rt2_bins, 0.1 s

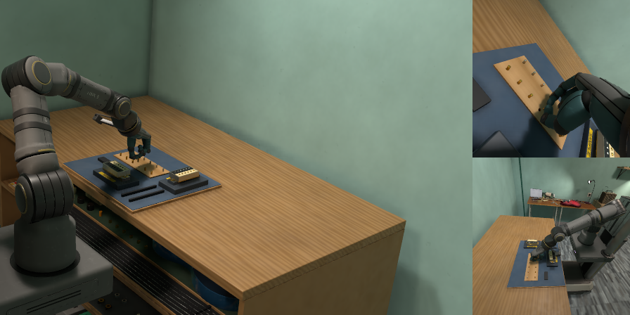R 491 261 39, 1 0 -100, 99 17 1, 0, tips 15 33 91, 16 45 92, 5 37 58. Base. Camera -618 -1243 843, 65 66 -38, 73 -67 10

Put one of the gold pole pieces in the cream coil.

0 116 126 135 128 128 128 255 128 128 128 128 128 128 128 128 128 128 128 128
